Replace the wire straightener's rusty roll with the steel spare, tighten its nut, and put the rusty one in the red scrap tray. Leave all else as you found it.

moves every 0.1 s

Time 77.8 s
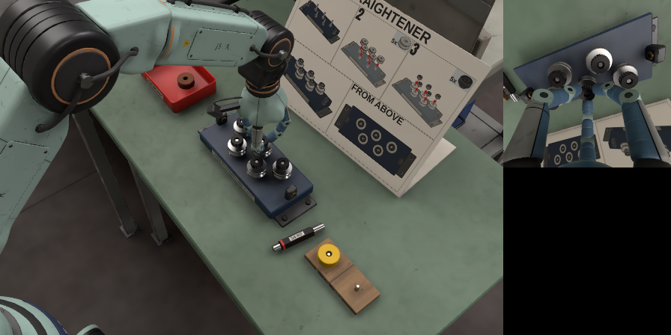C554 R502697407500600500531500595019t500482646i516508646m485509646e447592354

R499499500500555500500
R500500500501556500500
R500500500501556500500
R500499500500555500500
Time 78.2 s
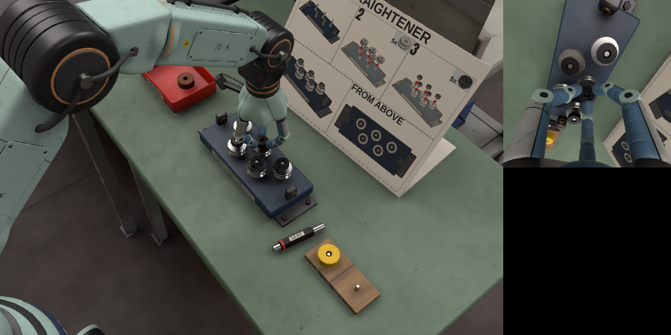C554 R502697407500600500591499540019t500482646i516509646m485509646e447592353

R500500500500554501500i487495494m512490493
R499500500500555500500
R499499500500555500500
R499499500500555500500
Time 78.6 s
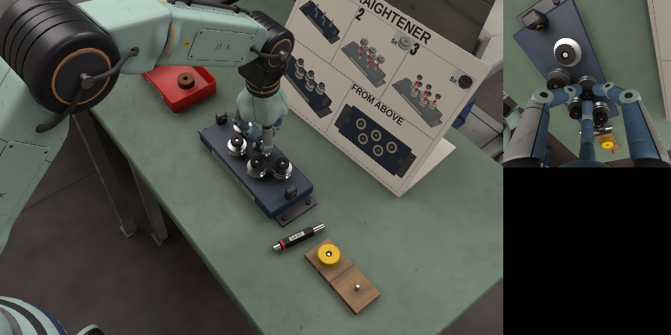C554 R502697407500600500592500461019t500482646i516509646m485509646e447592354

R500500500500555500500
R499500500500555500500
R499499500500555500500
R499500500500555500500
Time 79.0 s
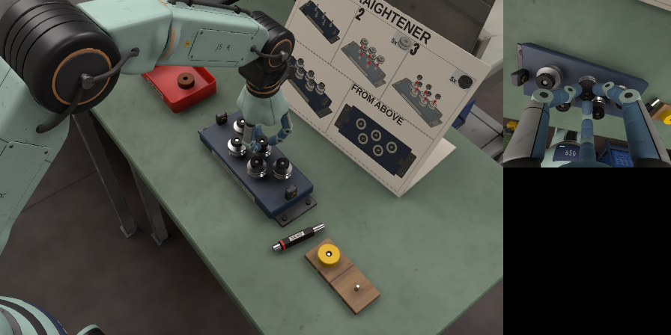C554 R503697407500600500533500406020t500482646i516509646m485509646e447592354

R499500500500555500500
R499499500500555500500
R499500500500552500500
R499500500500532500500
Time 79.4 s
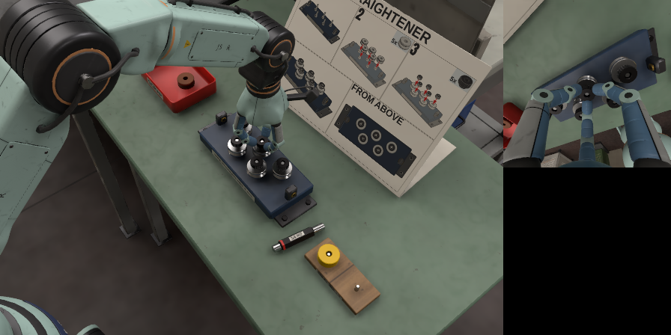C554 R503697407500600500455500411020t500482646i516509646m485509646e447592353

R499499500500511500500
hold
hold
R499500500500502500500t500507497i490496495m509492495
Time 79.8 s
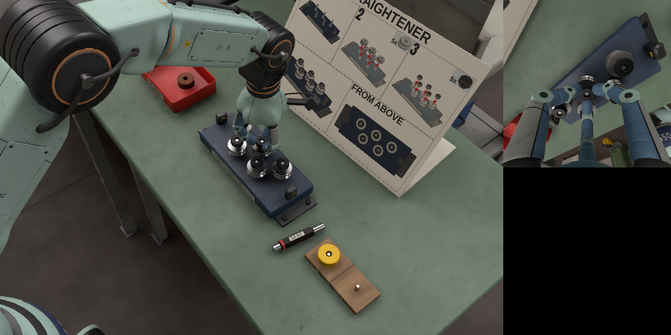C554 R503697406500600500446500416020t500482646i516509646m485509646e447592353

R499499500500501500500t500503499i496499498m503497498
R499499500500480500500t500499500i501501500m499501500
R499499501500457500500t500497500i503502500m497502500
R499499501500446500500t500497500i503502500m497502500
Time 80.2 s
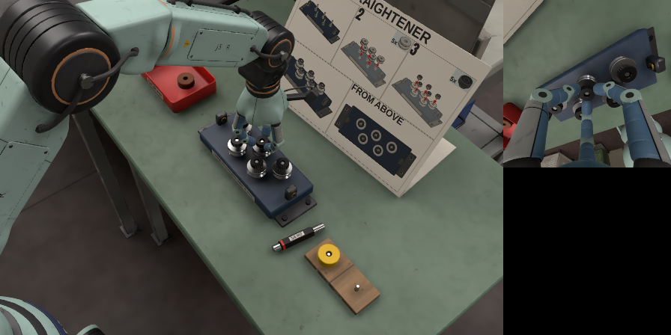C554 R502697407500600500462500407023t500480647i517510646m484509647e447592353

R500499500500445500500
R501500499500444500500
R501500500500444500500
R500500500500444500500t500499500m498501500
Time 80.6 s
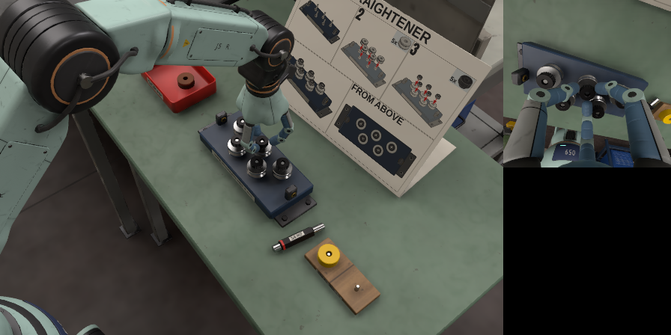C554 R502696407500600500543500410028t500478646i519511646m481511647e447592353

R500500500500445500500i501500500
R500500500500444500500t500499500
R500500500500445500500t500499500
R500500500500445501500
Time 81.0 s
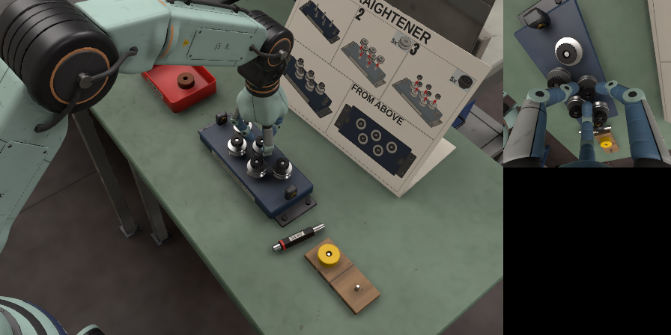C554 R502696407501600500598499482031t500477646i520511646m479512647e447592353

R500500500500445501500
R500500500500445500500
R500500500500445500500
R500500500500444500500
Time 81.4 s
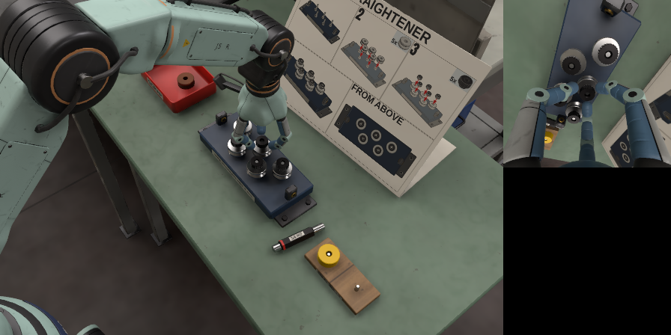C554 R502696407500600500580500560031t500476646i520511646m479512647e447592353

R500500500500444500500
R500500500500444500500
R500500500500444500500
R500500500500444500500
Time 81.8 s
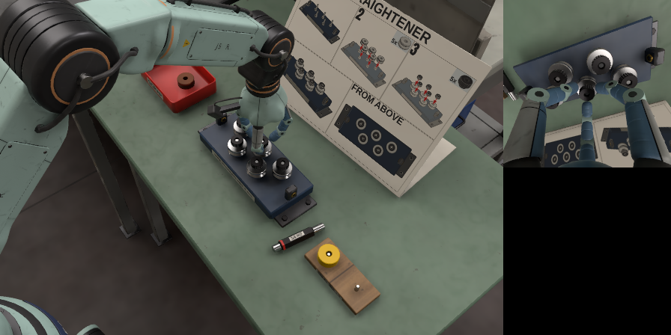C554 R502696407500600500507500600031t500476646i520511646m479512647e447592353

R500500500500445500500
R500500500500445500500
R500500500500445500500
R500500500500444500500
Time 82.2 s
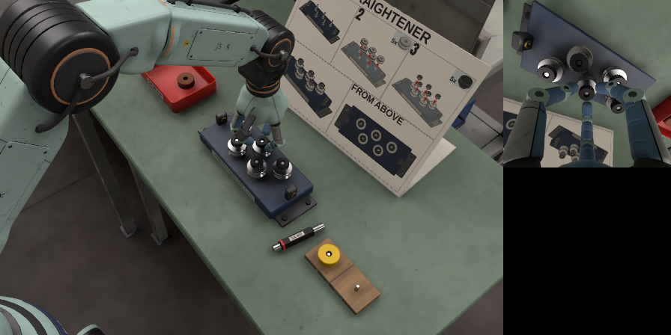C554 R502696407500600500432500573031t500476646i520511646m479512647e447592353

R500500500500444500500t500505500i497498500m504498500
R500501500500445500500
R500501500500448500500t500505500i497498500m504497500
R500501500500468500500t500499500i496498501m505497500
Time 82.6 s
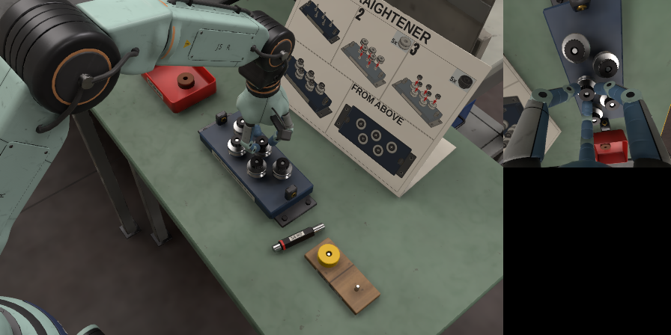C554 R502697407500600500400500500024t500480647i518510646m482510647e447592354

R500500500500492500500t500499500m501500500
R500500500500521500500t500501500i499500500m502500500
R500500500500544499500t500507498i495497497m507497497
R500500500500553499500t500510496i490495494m511493494
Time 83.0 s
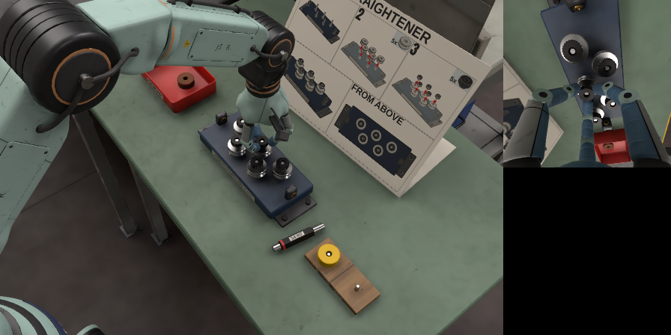C554 R502697407500600500403500523022t500480647i516509647m484511647e447592354

R500500500500555500500t500512495i487493493m514490492
R500500500500555501500
R500500500500555500500
R499500500500555500500
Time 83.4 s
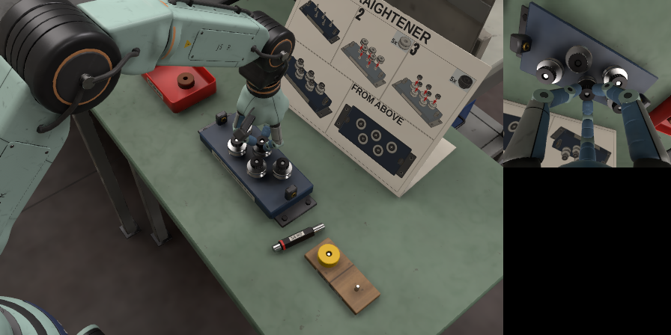C554 R503697407500600500451500587020t500482646i515509646m485510647e447592354

R499499500500555500500
R500499499500555500500
R499500500500555500500
R499500500500556500500
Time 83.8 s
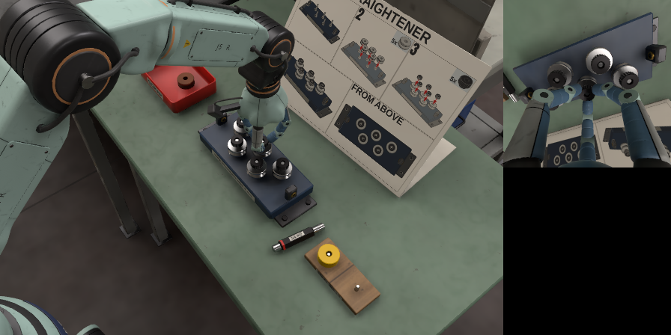C554 R503697407500600500521500598020t500482646i515509646m485510647e447592354

R499499500500555500500
R499499500500555500500
R499500500500555500500
R499500500501556500500
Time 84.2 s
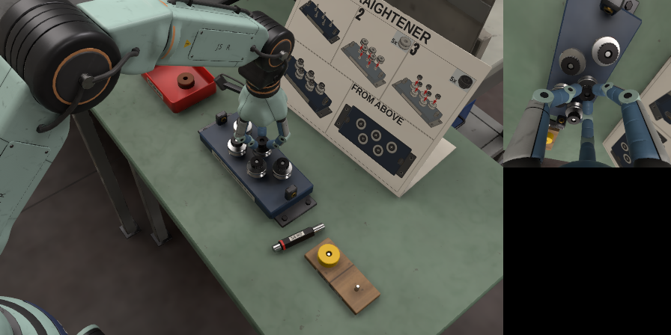C554 R503697407500600500591500542020t500482646i515509646m485510647e447592354

R499499500501556500500
R499499500500555500500
R500500500500555500500
R500500500500555500500
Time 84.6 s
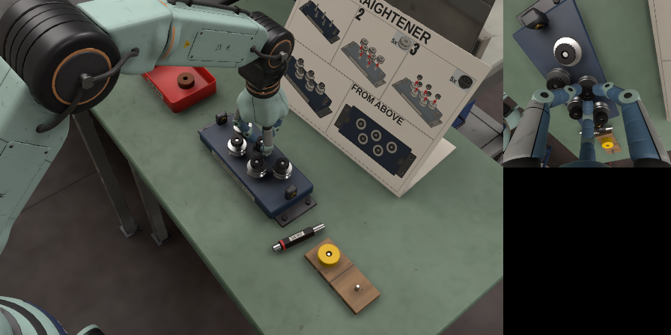C554 R502697407500600500592500461020t500482646i515509646m485510647e447592354

R499499500500555500500
R499500500500555500500
R500500500500556500500
R500499500500556500500
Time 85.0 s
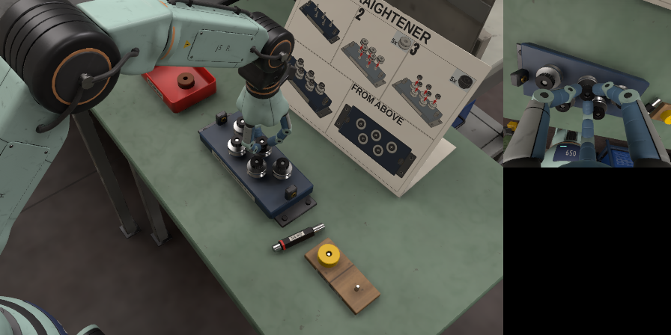C554 R502697407500600500533500406020t500482646i516509646m485510647e447592354

R500499500500555500500
R500500500500555500500
R500500500500551500500
R500499500500531500500i487495494
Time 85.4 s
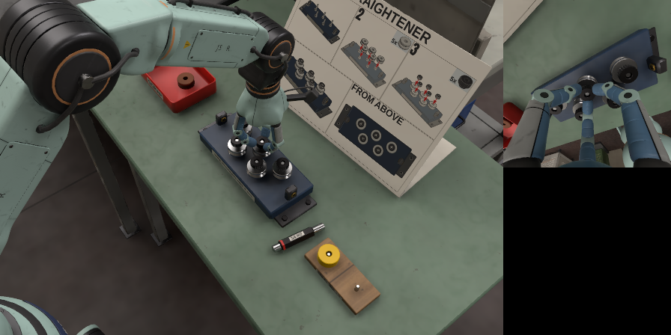C554 R502697407500600500455500411020t500482646i516509646m485510647e447592353

R500499500500512500500
hold
hold
R500500500500502500500t500508496i491495495m510493494
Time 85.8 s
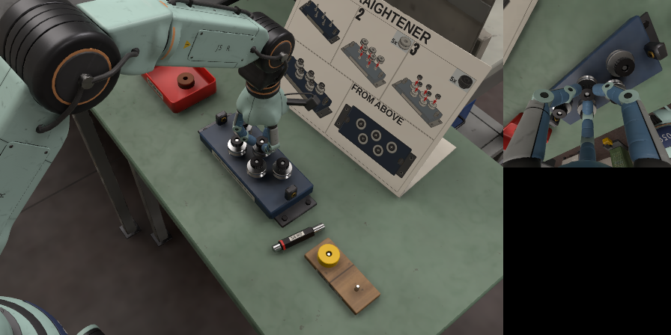C554 R502697407500600500446500416020t500482646i515509646m485510647e447592353

R500499500500501500500t500503499i497498499m503498499
R500498500500481500500t500499500i501501500m499501500
R500498500500458500500t500497500i503502500m497501500
R500498500500447500500t500495500i504502500m496502500
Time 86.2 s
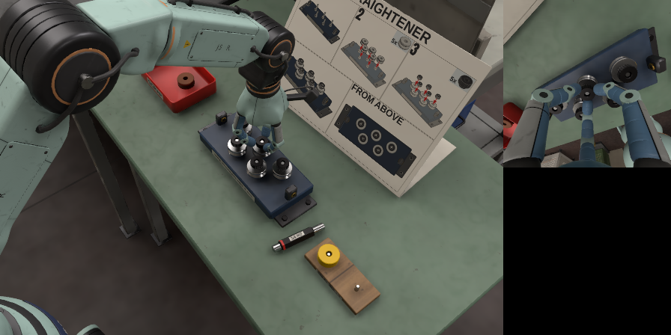C554 R502697407500600500462500407023t500481647i516511647m483511647e447592353

R500499500500444500500m497502500
R500500500500444500500m497502500
R500500500500445500500i501500500m498501500
R500500500500445500500i501500500m499500500
